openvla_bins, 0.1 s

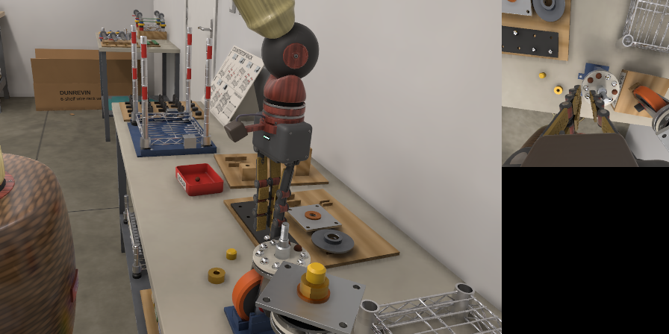R 35 91 759, -8 93 37, 51 36 -79, 18. Base. Camera 542, 7 -92 -38

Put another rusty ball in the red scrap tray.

133 128 129 126 161 142 36 128 128 128
